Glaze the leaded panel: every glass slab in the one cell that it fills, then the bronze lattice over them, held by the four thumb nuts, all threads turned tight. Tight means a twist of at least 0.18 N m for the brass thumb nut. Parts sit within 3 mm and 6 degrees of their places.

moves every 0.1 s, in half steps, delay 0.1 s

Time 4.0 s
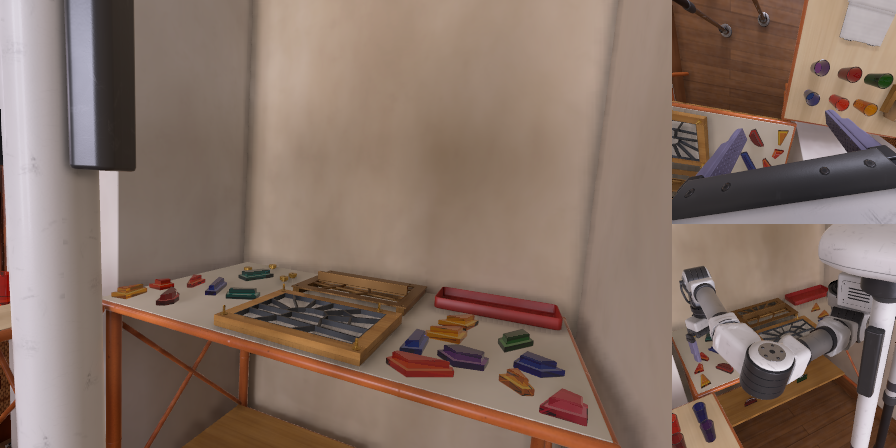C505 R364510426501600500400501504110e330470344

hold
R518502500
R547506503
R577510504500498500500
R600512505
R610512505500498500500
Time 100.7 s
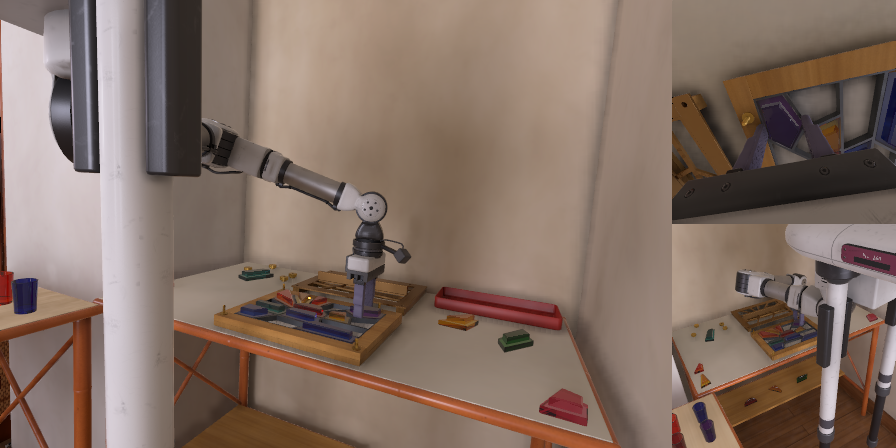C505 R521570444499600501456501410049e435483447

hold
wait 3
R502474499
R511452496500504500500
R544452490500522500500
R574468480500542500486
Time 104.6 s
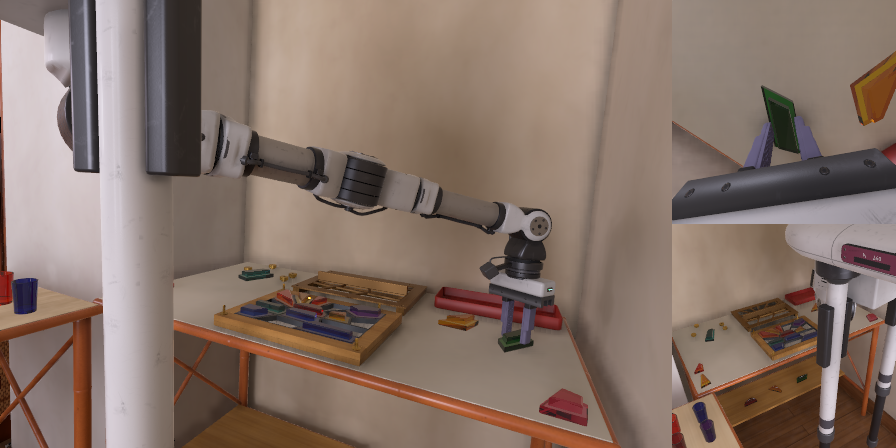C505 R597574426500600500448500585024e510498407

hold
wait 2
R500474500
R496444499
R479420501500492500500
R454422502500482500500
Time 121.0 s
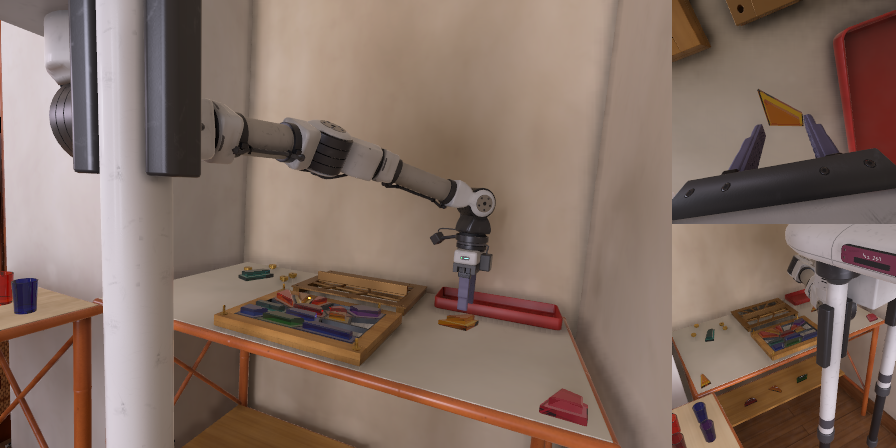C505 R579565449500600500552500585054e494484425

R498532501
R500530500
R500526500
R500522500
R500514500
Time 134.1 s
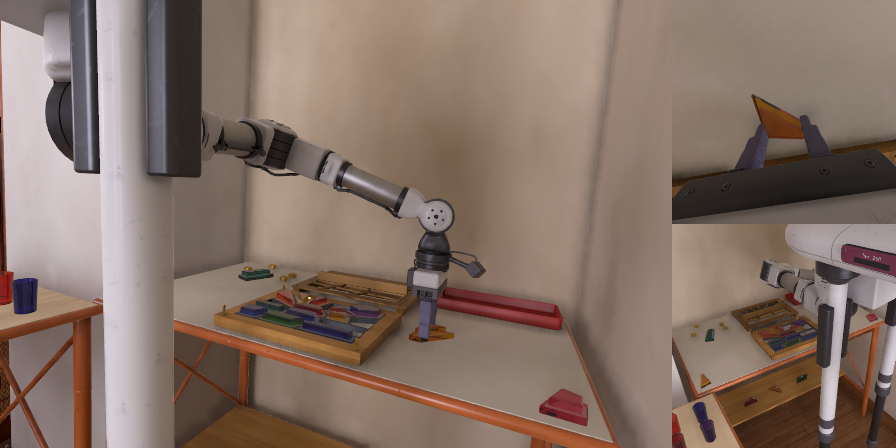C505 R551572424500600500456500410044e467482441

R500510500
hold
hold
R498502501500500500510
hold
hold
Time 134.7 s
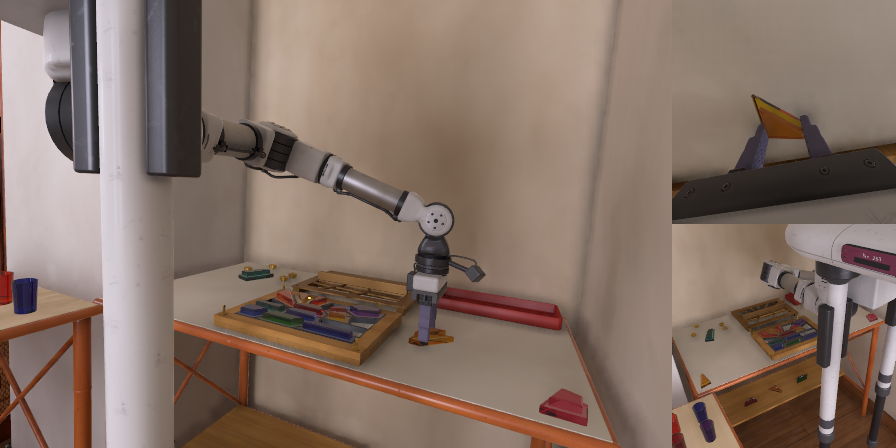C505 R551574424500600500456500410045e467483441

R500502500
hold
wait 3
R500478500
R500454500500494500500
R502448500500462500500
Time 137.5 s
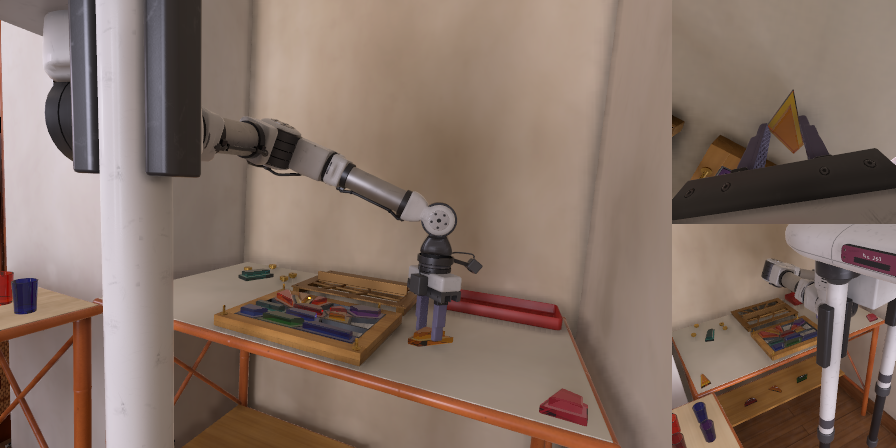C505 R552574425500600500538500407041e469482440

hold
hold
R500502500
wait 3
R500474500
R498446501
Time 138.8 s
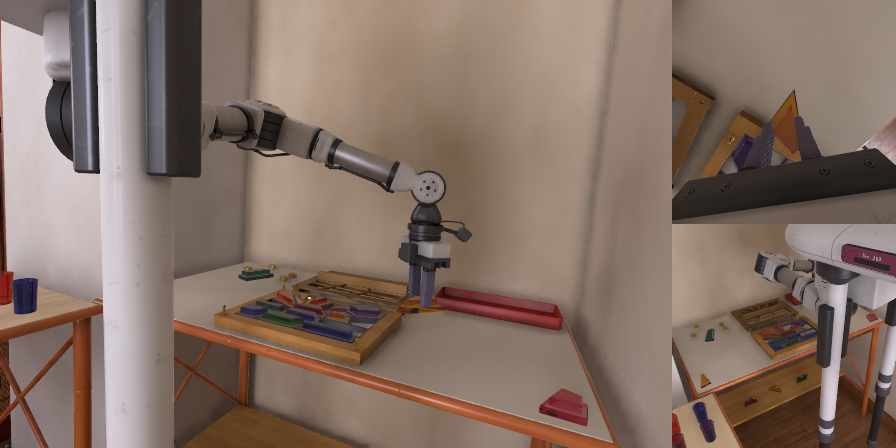C505 R545558430501600500538500407029e459472442

R406498558
R406500560
R406502560
R409504557
R416510550
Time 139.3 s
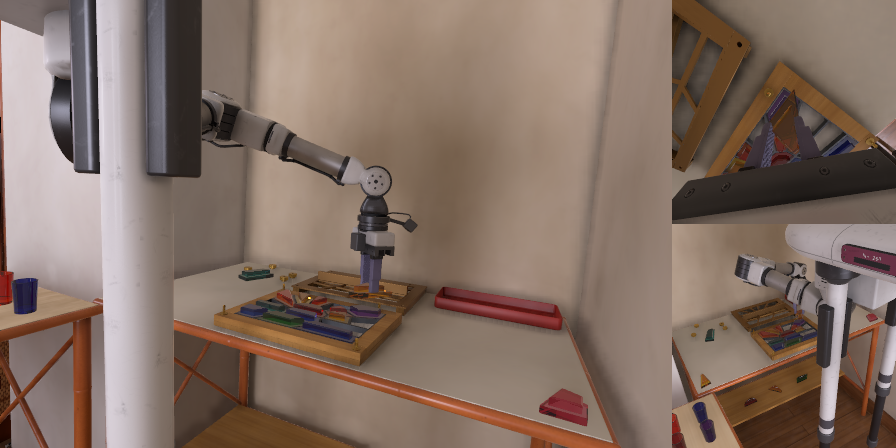C505 R521557445501600500538500407029e434469445

R438522539
R461532526
R483524512
hold
hold
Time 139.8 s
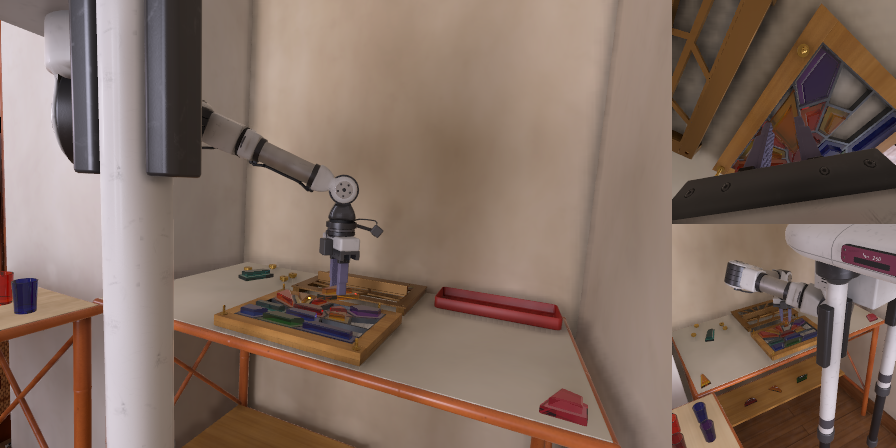C505 R506562454501600500538500407029e421470444

hold
R500500500
hold
R500512500
R500522500
R500528500
R500524500
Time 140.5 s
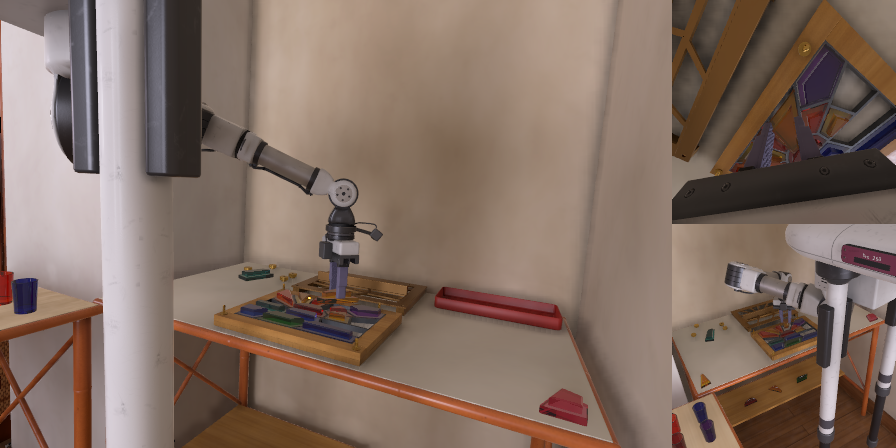C505 R506565454501600500538500407029e422472444

R500522500
R500520500
R500514500
hold
hold
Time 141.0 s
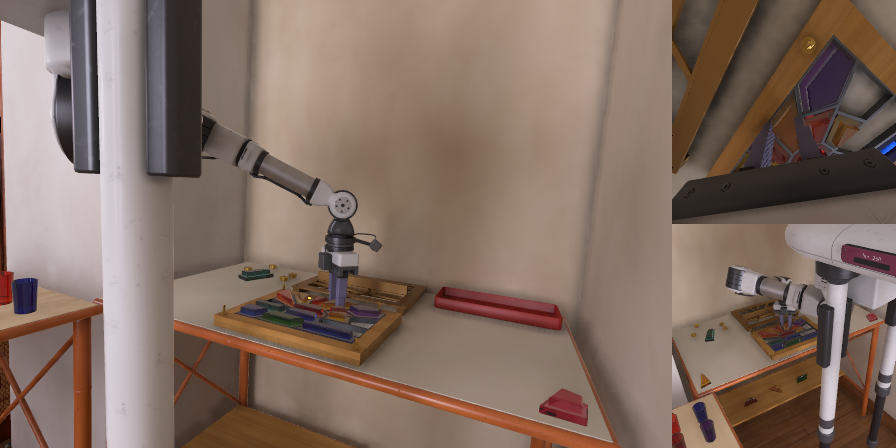C505 R506570454500600500538500407029e423475445

R500502500500500500510
R500502500500500500508
hold
hold
hold
hold
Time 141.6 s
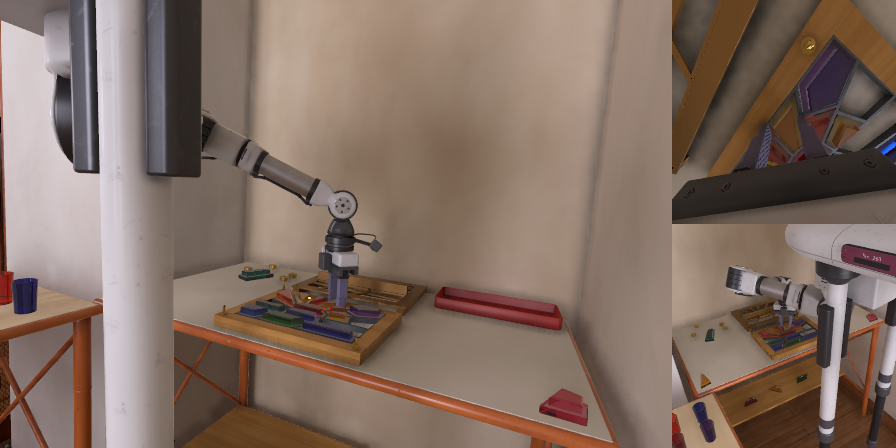C505 R506570454500600500538500407037e423475445

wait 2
R496476501
R487452501
R458448505
R424464507500496500496
R401482512500492500500
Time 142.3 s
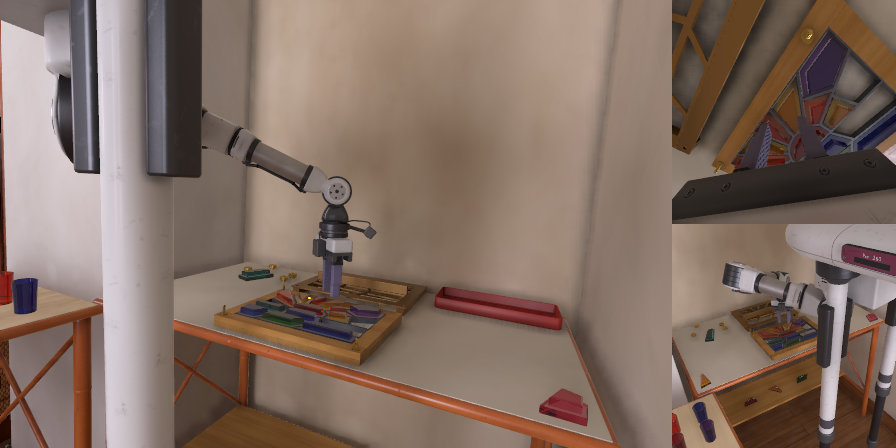C505 R500562455500600500538500407037e418470443

R394494512500490502500
R392500512500488502500
R392502512500488500500
R392500514500486500500
R392500514498486501500
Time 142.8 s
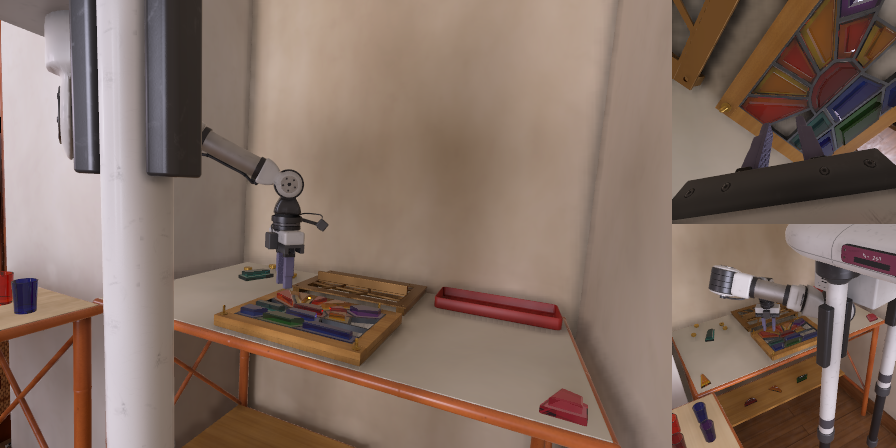C505 R472561458501600500547500412033e395465434

R392500512498486501500
R391502511500486500500
R391500511500488500500
R392500512500488500500
R394500514500486502500
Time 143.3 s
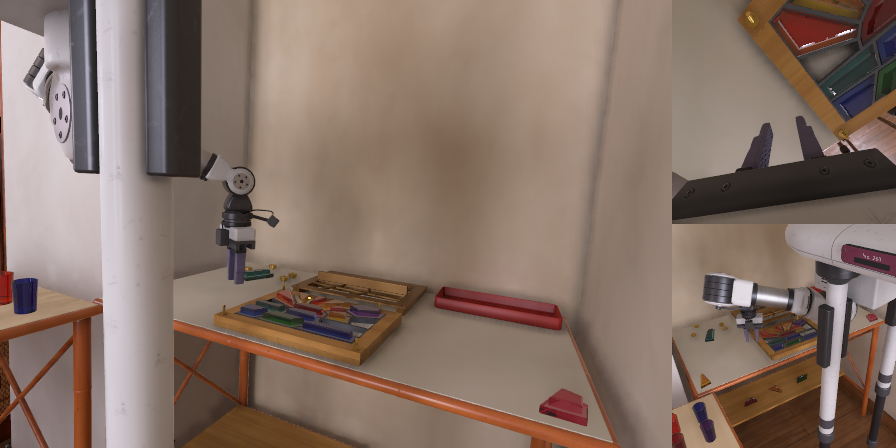C505 R444561461501600500558499418033e376462419

R392500514500486502500
R392500512500486502500
R391500511500486500500
R392500512500488500500
R392500514502488500500
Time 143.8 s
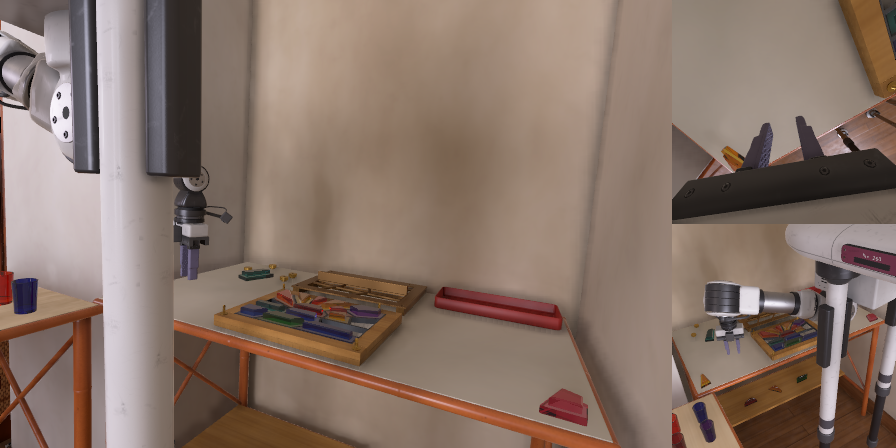C505 R415561464500600500568499426033e363461403

R392500514501486502500
R394500512500486502500
R397502511500490500500
R403506510500494500500
R422516508
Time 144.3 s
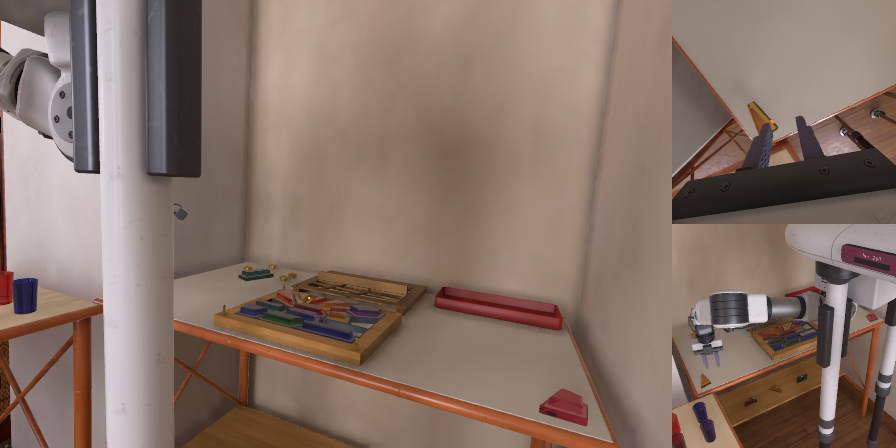C505 R387561467500600500575500434033e357462392

R447524506
R472520504
hold
hold
hold
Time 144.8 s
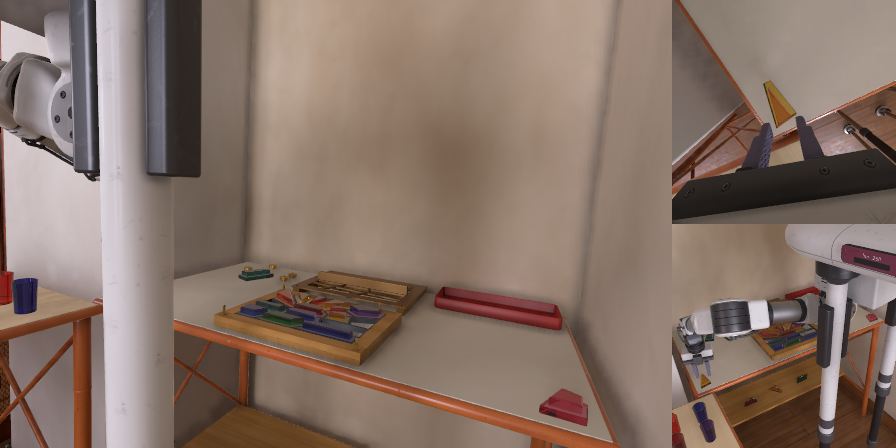C505 R377565468500600500575500434033e354466389

R500500500500498500500
R500502500
R502512500
R502526500
R501530502
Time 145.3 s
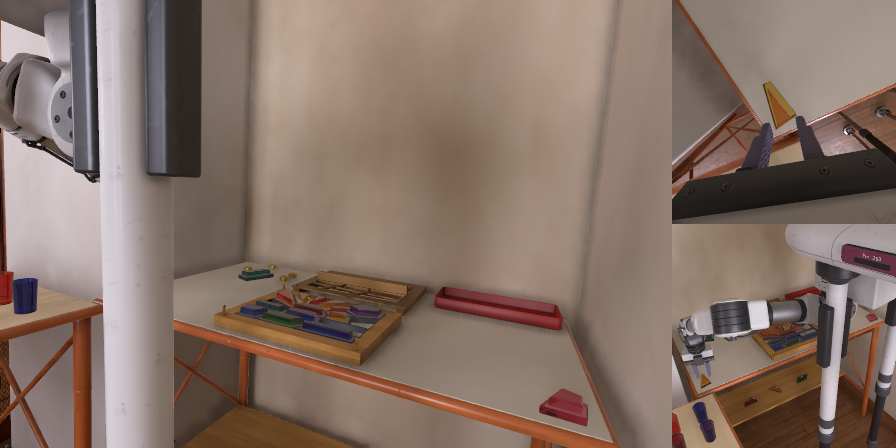C505 R378566468500600500576500435033e354467390

R500528502
R500526500
R500522500
R500514500
hold
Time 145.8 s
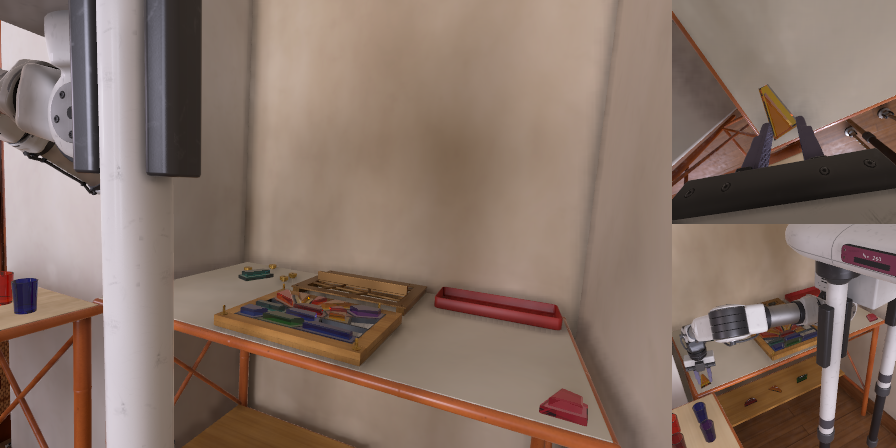C505 R378573468500600500576500435033e354471392

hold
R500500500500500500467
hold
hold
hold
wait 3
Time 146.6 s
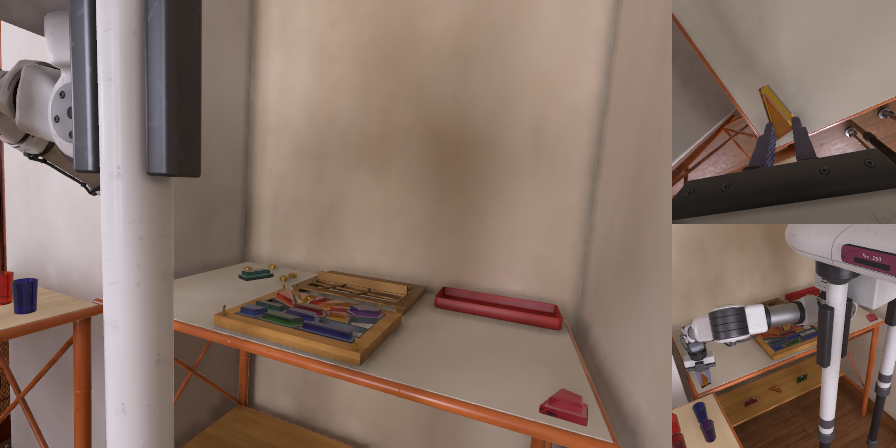C505 R378573468500600500576500435022e354471392

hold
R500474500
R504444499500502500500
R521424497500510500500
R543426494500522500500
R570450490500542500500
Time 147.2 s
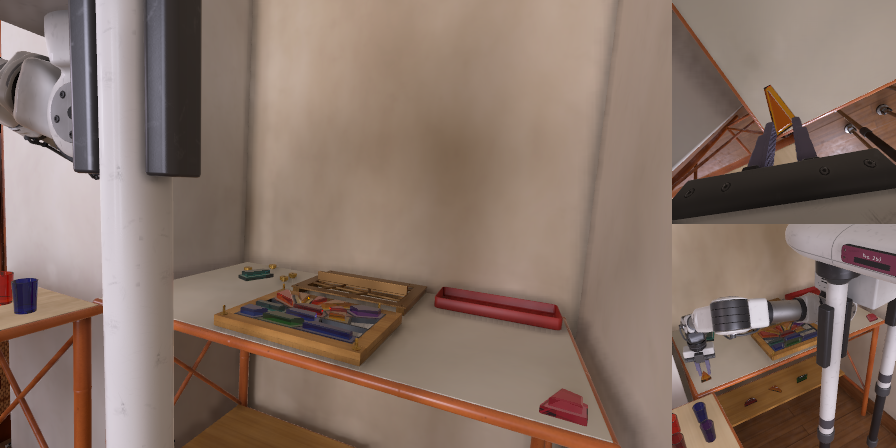C505 R381562468500600500572500431023e355465390

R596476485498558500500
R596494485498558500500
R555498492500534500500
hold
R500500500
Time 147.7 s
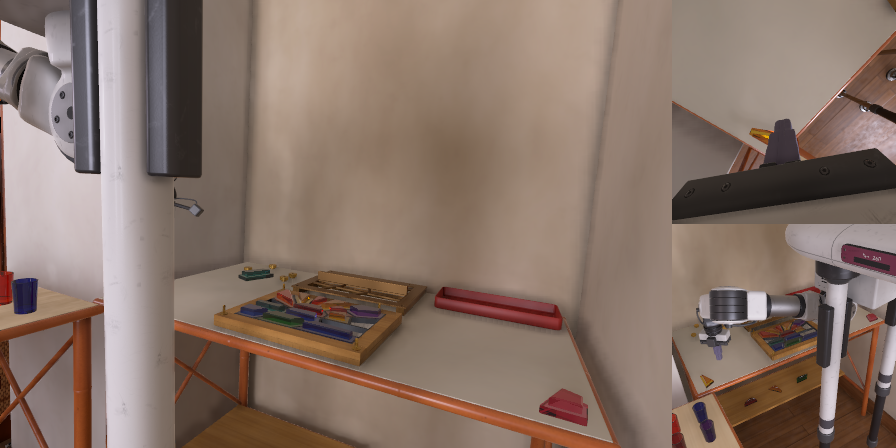C505 R399557465500600500541500409000e358460393

hold
R496500501500496500533
R473506502500474500500
R448512502500448500500
R432518503500424500500
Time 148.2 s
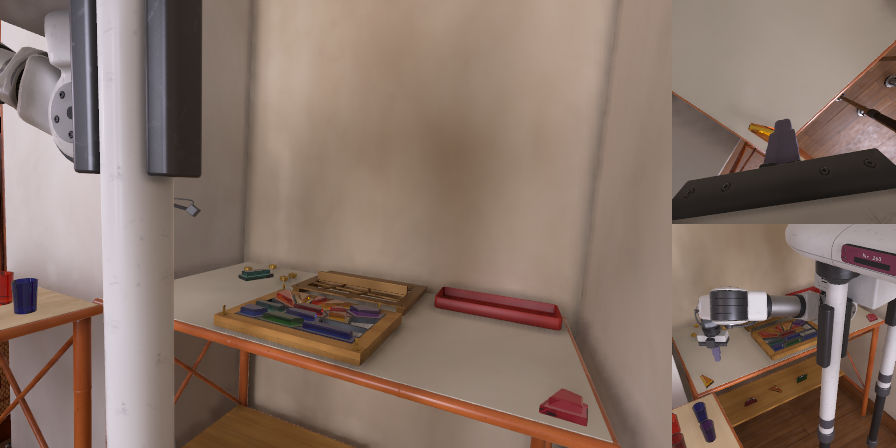C505 R395558465500600500552500415005e357460392

R428522502500412500500
R436530501500430500500
R451534501500456500500
R473524502500480500500
hold
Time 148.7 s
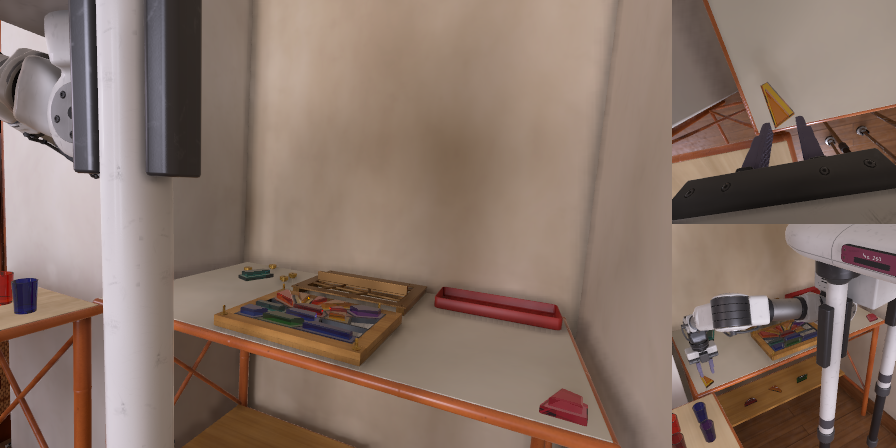C505 R380565466500600499590500457033e355463389

R500500502502500500500
R502500500
hold
R500502500
R500512500500498500500
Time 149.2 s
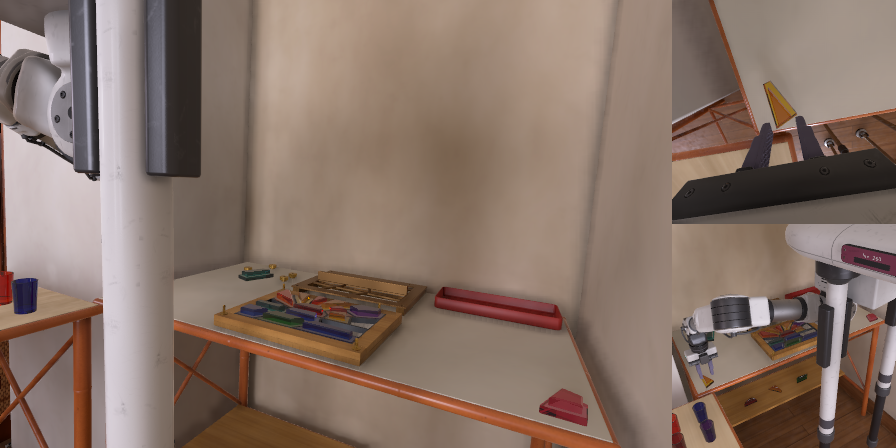C505 R380565466500600500591500458033e355464389

R502526500
R502530500500498500500
R502528500
R500524500
R500522500
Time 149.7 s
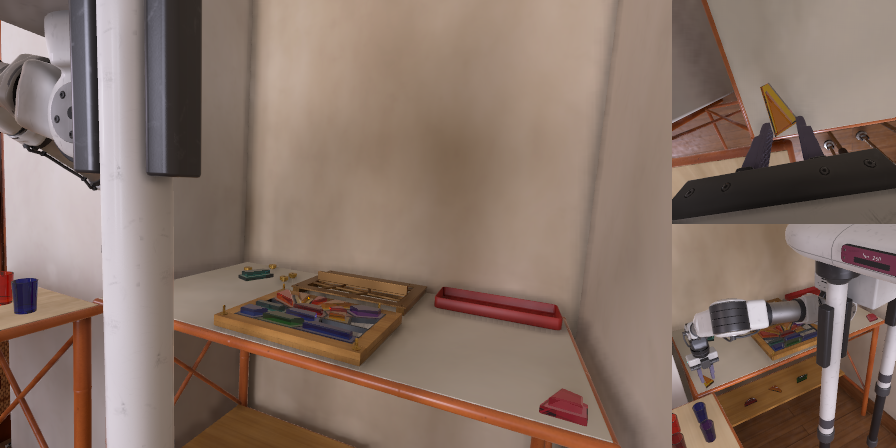C505 R380571466500600500591500459033e355467391

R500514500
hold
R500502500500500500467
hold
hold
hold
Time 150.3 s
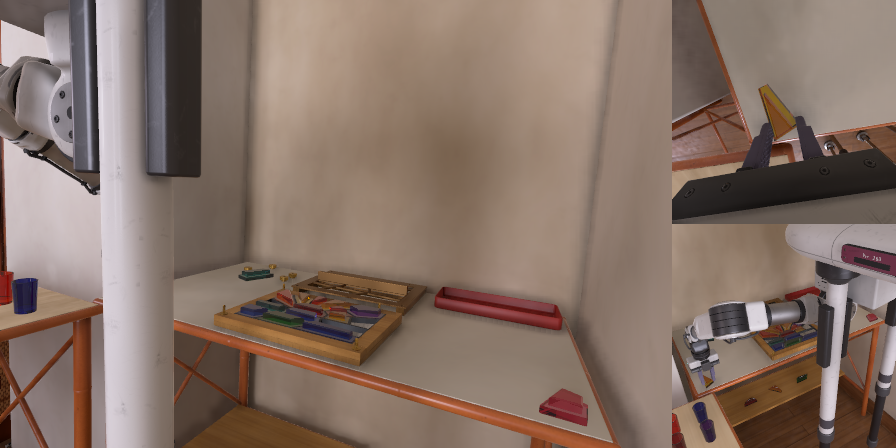C505 R380573466500600500591500459027e355469391

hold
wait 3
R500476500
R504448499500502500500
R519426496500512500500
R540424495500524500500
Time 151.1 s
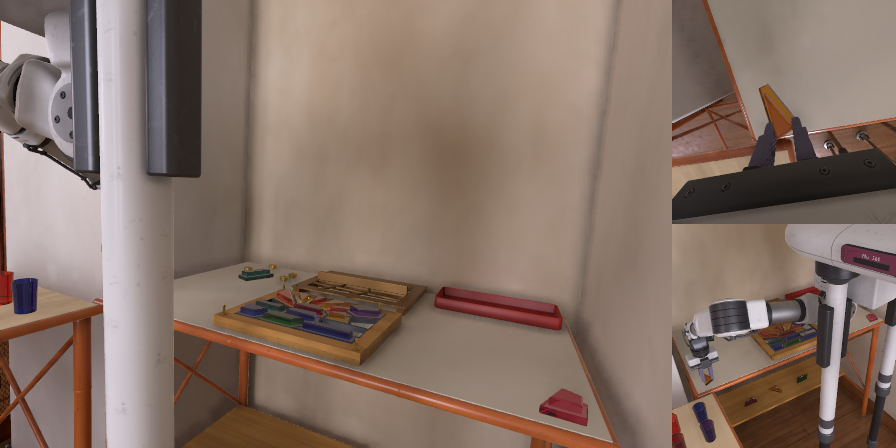C505 R380569466500600500591500459022e355466390

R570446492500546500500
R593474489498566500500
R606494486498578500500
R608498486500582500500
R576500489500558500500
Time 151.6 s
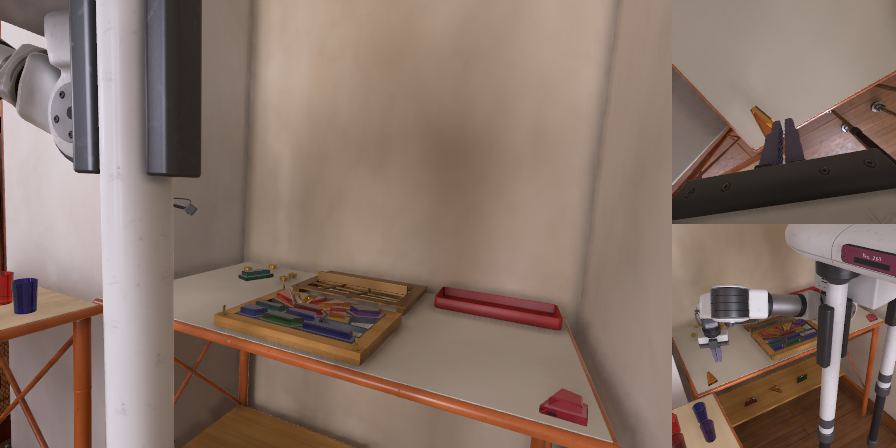C505 R399557464500600500563500422000e358459392

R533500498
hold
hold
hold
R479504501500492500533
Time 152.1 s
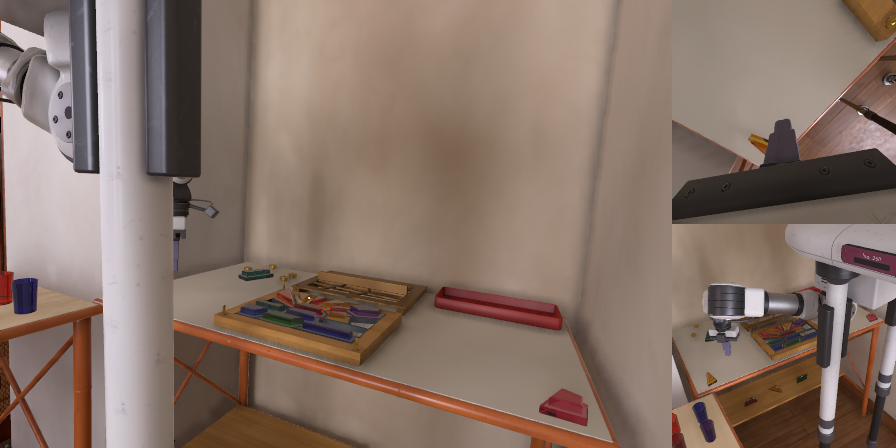C505 R409557463500600500541500409000e360459396

R456506504500482500500
R433510507500466500500
R418512508500452500500
R414516507500448500500
R422520507500454500500
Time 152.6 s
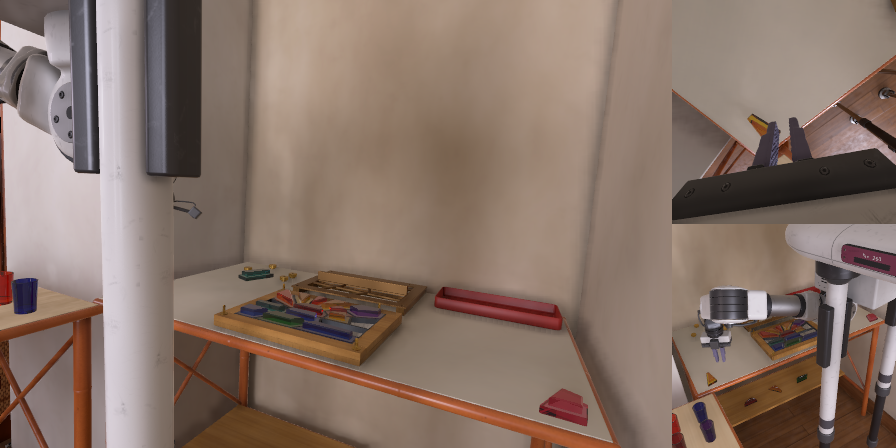C505 R396559464500600500561500421023e357460392

R443526505500470500500
R462530503
R483520502
R496506501502500500500
hold
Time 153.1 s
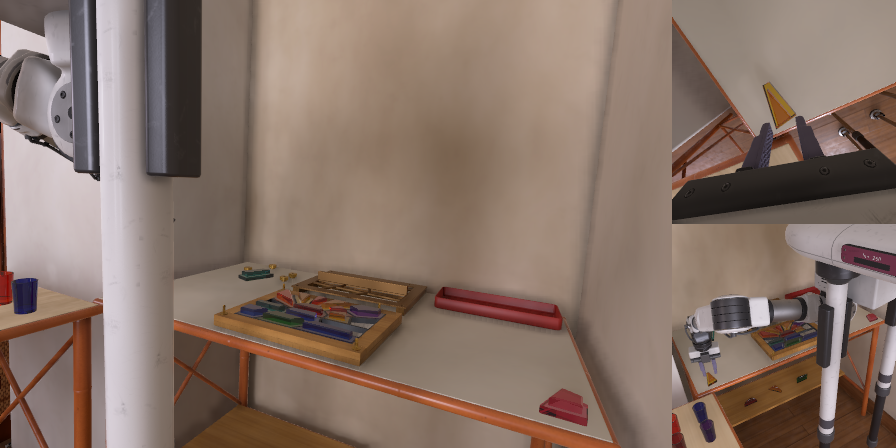C505 R383565465500600499577499437033e355464389

hold
R500514500500498500500
R502526500500496500500
R502530500
R501528502500498500500
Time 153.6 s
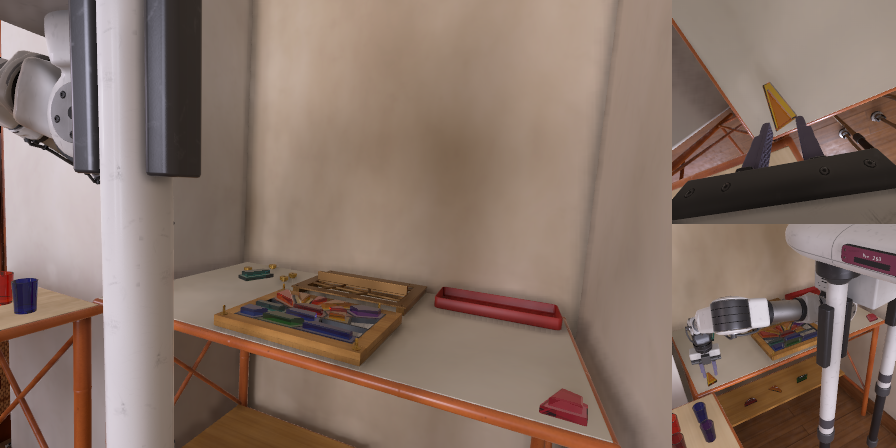C505 R383568465500600500578500438033e355465390

R500526502
R500522500
R500514500
hold
hold
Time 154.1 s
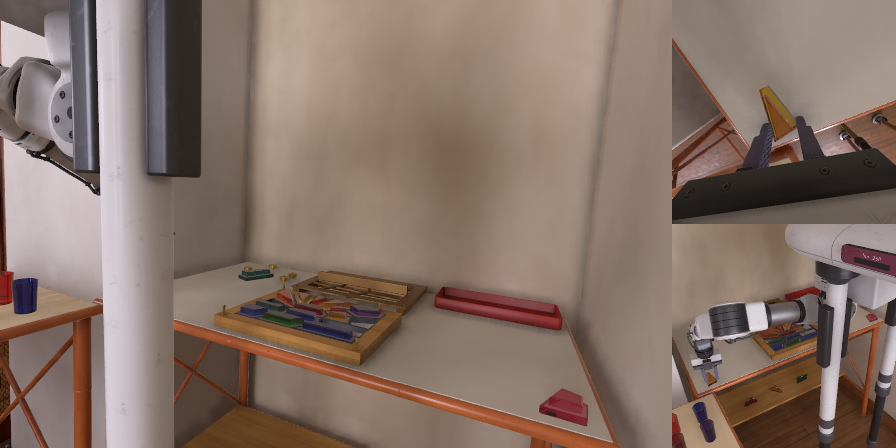C505 R383573465500600500579500439033e355469391

R500502500500500500467
hold
hold
hold
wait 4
R509490504
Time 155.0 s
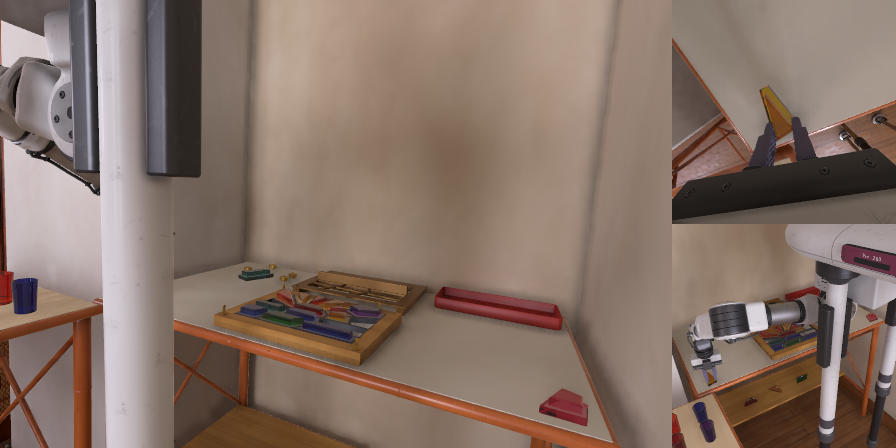C505 R383573465500600500579500439022e354469391

R522478509
R545478519500502500500
R562486525500506500500
R574488526500518500500
R578484518500534500500
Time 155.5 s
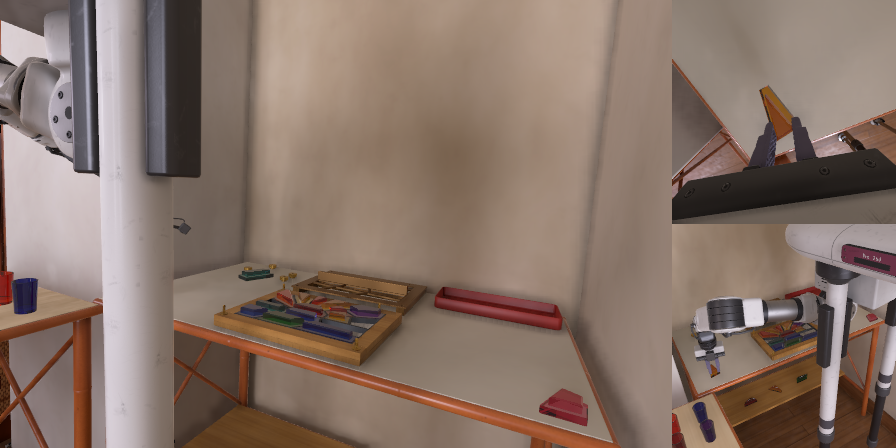C505 R394570469500600500577500436022e357467396

R584474501500554500500
R589464488500568500500
R593460481500574500500
R594460477500576500500
R594466475500578500500
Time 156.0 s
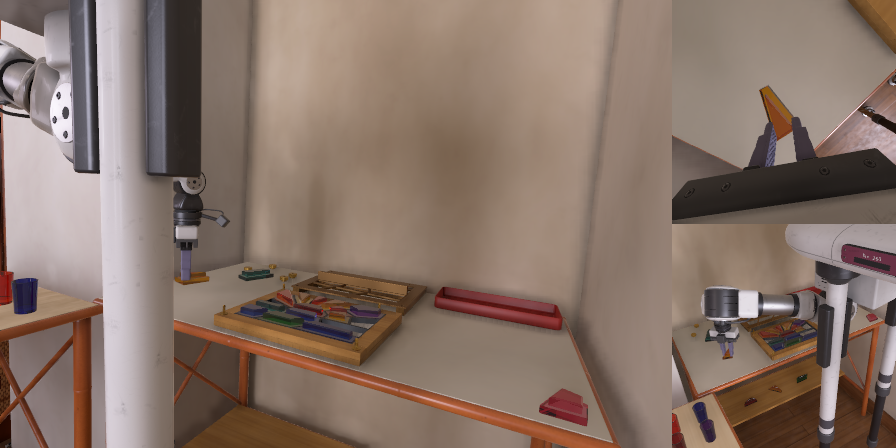C505 R417562468500600500532500405022e363464404

R599474474498580500500
R603486473498580500500
R605494473498580500500
R607500474500580500500
R605500473500578500500
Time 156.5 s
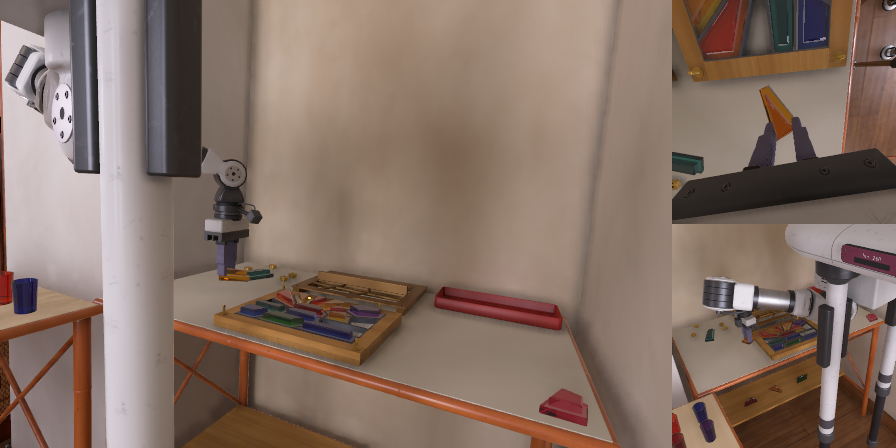C505 R443557461500600500460500408022e371462415

R602504475500568500500
R594510477499554498500
R570524481499530498500
R544532488500512500500
R520524494
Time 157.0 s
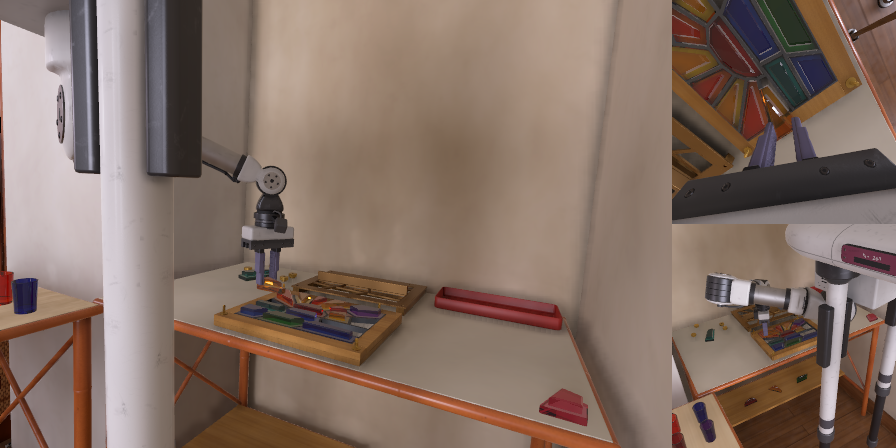C505 R466560455500600499422500437022e385467428

hold
hold
R500498500
R500500500
R500512502
